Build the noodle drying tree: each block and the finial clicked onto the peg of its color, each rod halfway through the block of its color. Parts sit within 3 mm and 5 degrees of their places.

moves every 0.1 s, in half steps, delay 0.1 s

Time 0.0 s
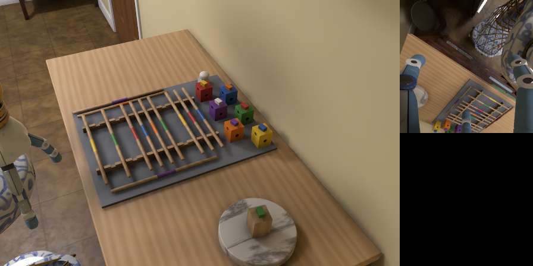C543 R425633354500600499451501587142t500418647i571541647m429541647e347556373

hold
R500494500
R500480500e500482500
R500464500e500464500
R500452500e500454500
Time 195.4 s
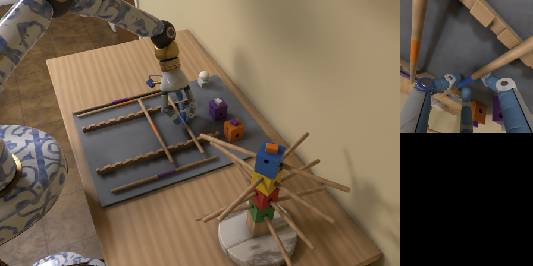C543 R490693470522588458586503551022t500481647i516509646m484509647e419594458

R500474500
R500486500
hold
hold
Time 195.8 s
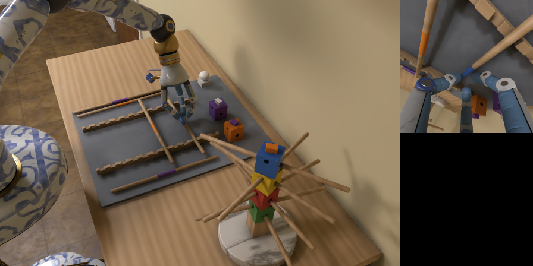C543 R490689470522588458586503551022t500481647i516509646m484509647e418591457

R500480494501496502500
R498458485505488506500
R500432466509476511500
R498416449512464516500
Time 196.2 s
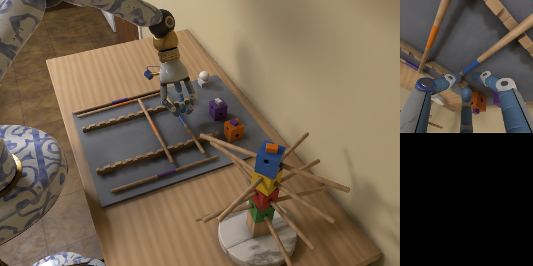C543 R490684468522590462582504557022t500481647i516509646m484509647e418586455

R498410437515454519500
R498410430517448520500
R498416429518446518500
R500420429519446514500
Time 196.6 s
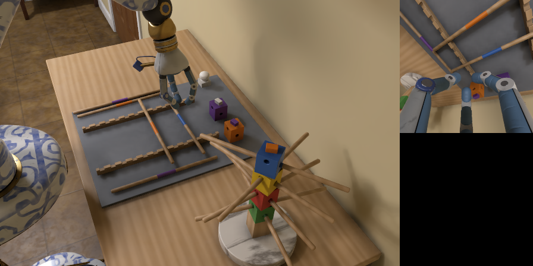C543 R489665455520596479558505581022t500481647i516509646m484509647e417564437

R500420425519446512500
R498420422519448508500
R499432427515456505500
R498450437511468503500
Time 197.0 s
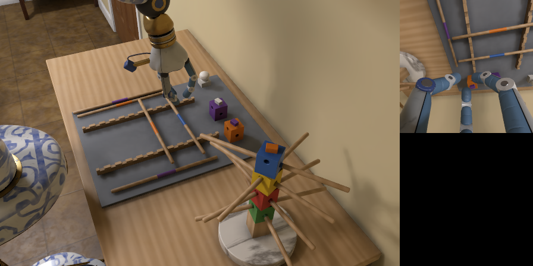C543 R489649440518598500524496597022t500481647i516509646m484509647e413549413

R501476456508480502500
R500496473504488501500
R500504487
hold
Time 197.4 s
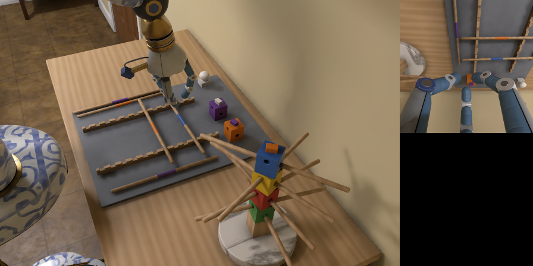C543 R489645432517598507511491599022t500481647i516509646m484509647e410545403

hold
hold
R499500504
R495500509 B500497499
R491500516500498500500 B500494497
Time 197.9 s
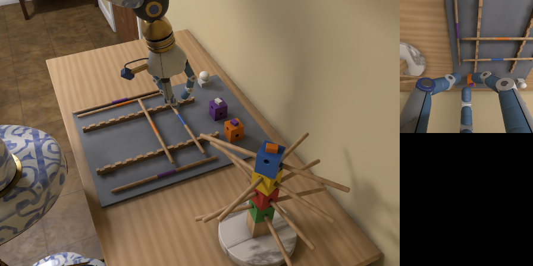C543 R488645431516598507510491599022t500481647i516509646m484509647e410545403

R490500518 B501492495
R489500522500498500500 B501492495
R489500524 B501492495
R488498519500498500500 B501492496
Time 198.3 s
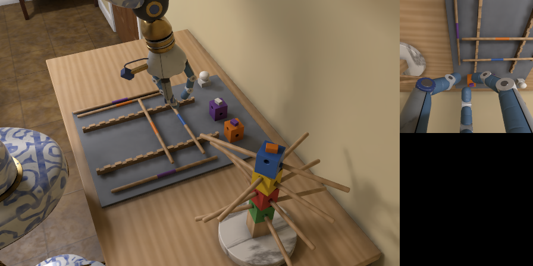C543 R488645432516598507510491599022t500481647i516509646m484509647e411545401

R492498512 B501494497
hold
R499500504
hold
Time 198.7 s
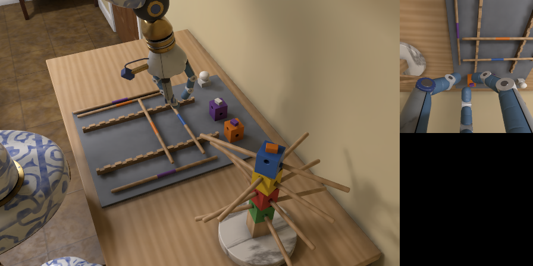C543 R489645431516598507510491599022t500481647i516509646m484509647e412545399

R500500500
hold
hold
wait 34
R501494511500504500500
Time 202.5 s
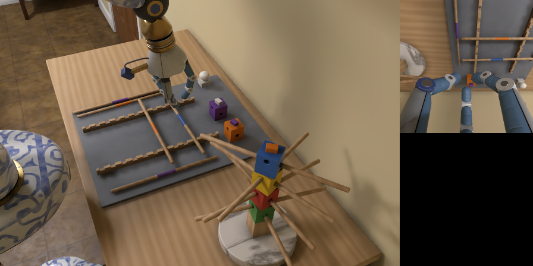C543 R488645432516598507510491599022t500481647i516509646m484509647e412545399

R502496523501510502500
R502518544502524507500
R503548563502538509500
R504568574503548511500
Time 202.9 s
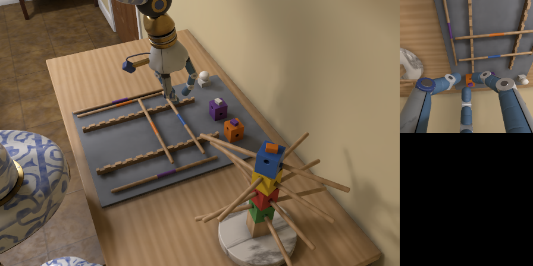C543 R489647438514599506523491597022t500481647i516509646m484509647e414547402

R504574574503556511500
R504574568503560511500
R505576566501562511500
R505580564501562511500
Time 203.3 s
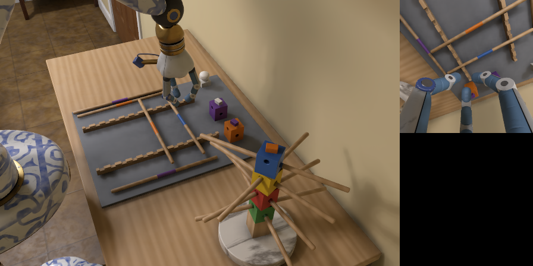C543 R490663453507600503560493580022t500481647i516509646m484509647e423556416

R504582561499560510500
R503580557500552508500
R503574549499542504500
R502558532499528502500
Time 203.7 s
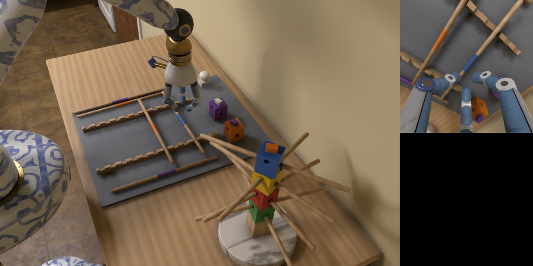C543 R490680466501600500587499550022t500481647i516509646m484509647e430570430

R500538516501516502500
R501518504
hold
hold
